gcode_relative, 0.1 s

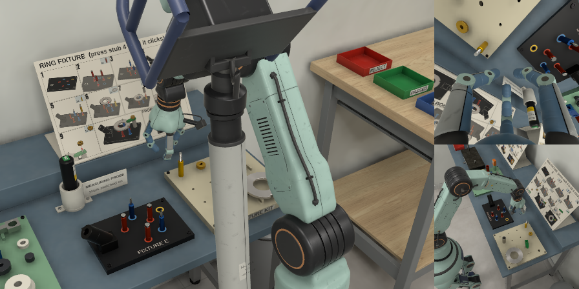R 514 38 139, 13 5 -99, -24 97 2, 28, tips 0 -22 146, 19 11 146, -19 11 146. Base. Camera -555 562 978, 69 -45 -57, -53 -85 2

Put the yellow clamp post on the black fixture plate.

G91 G1 X9.9 Y-19.4 Z-13.5 A-0.6 B1.7 C1.2 S28.5
